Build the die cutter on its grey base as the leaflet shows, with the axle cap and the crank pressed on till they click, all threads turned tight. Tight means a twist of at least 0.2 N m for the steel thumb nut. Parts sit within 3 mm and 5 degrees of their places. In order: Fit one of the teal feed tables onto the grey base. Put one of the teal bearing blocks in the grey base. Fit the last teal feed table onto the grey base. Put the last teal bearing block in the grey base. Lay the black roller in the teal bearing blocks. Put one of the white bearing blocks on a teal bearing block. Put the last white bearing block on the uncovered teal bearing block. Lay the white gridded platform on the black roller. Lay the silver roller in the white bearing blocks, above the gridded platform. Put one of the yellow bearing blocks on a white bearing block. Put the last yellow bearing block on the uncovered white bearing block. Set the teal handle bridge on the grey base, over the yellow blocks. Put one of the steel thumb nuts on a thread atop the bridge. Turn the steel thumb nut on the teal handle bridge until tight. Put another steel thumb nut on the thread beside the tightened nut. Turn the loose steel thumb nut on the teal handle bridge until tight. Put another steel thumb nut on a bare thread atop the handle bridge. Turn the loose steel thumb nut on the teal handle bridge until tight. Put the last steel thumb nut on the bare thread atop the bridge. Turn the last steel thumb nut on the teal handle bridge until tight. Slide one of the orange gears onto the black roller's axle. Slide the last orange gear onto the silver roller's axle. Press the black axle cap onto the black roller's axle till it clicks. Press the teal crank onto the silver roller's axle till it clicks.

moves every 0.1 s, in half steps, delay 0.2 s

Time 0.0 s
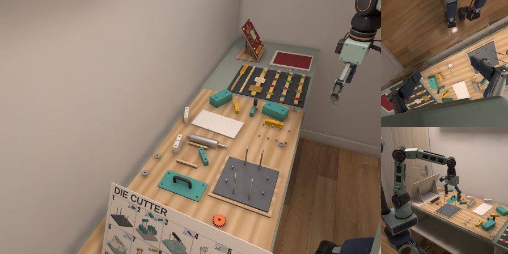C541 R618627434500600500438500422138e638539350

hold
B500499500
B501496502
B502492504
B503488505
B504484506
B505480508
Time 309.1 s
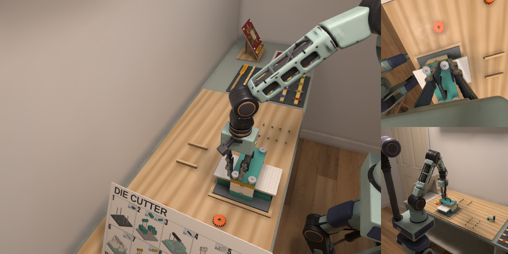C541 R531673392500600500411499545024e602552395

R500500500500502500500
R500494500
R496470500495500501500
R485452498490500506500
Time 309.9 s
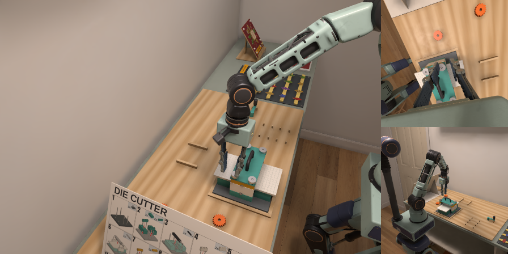C541 R521668390494599487411500545036e601555402

R399550482468498518500
R399550482468500516500
R399552482469500517500
R399550482468500518500
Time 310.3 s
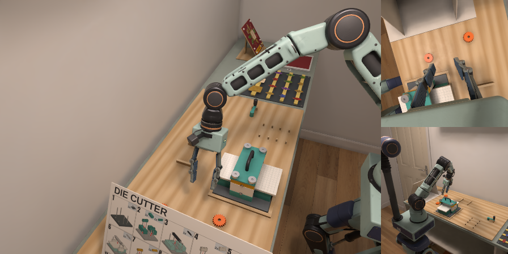C541 R499678387484592464410501544059e588573415

R399550482468500518500
R401548483468500518500e452632530
R414542484474500517500e459622515
R433534488480500514500
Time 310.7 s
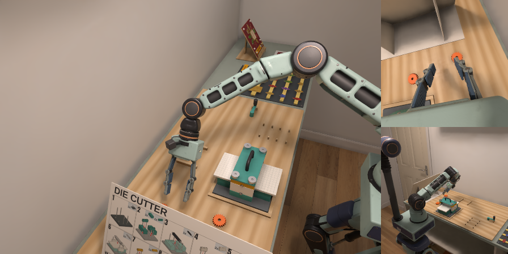C541 R477689383474579444410501543059e577599423

R463520492489500507500
R486510496
hold
R500500500
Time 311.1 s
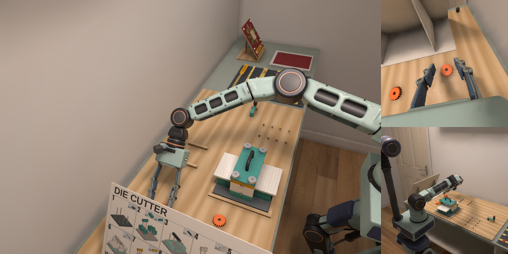C541 R468693381470571437409500542059e571613422

R500502500
R502516501
R503532502499500502500
R502536501
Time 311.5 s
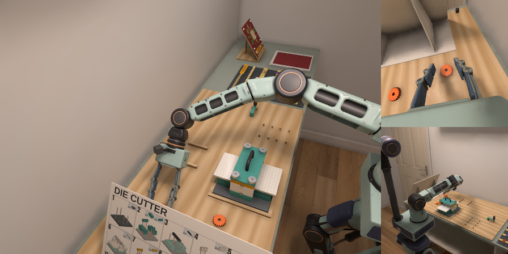C541 R468695381470571437410500543059e572614422

R501530498
R501518498
R500510500
hold
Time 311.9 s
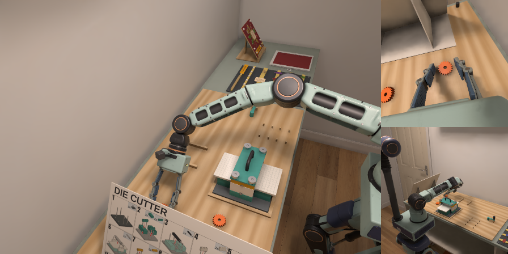C541 R469701381470571436409499542059e571618422

R500502500
R500500500500500500460
R500500500500500500460
R500500500500500500460
